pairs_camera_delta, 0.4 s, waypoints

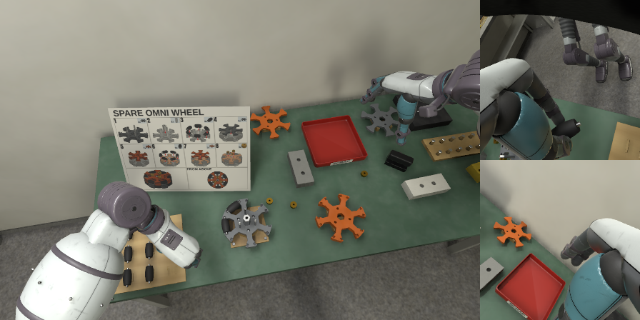R 364 -107 729, 3 51 86, -36 -80 48, 119, tips 21 -14 152, 30 130 154, 6 130 155. L -140 239 755, 3 35 94, -84 -50 21, 6, tips 21 -40 153, 23 -78 154, 9 -55 79. Base. Camera 1687, -3 -51 -86

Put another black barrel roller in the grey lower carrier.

R: position x=+0 y=+0 z=+0 rotation rx=+0.0 ry=-0.1 rz=+0.0 | L: position x=+50 y=-15 z=+6 rotation rx=+6.0 ry=+7.6 rz=+26.0 grip=-6 thumb thumb_x=+1 thumb_y=-10 thumb_z=-3 index index_x=+1 index_y=+9 index_z=-3 middle middle_x=+0 middle_y=+0 middle_z=+0 | base forward=+0 left=+0 turn_left=+0.0
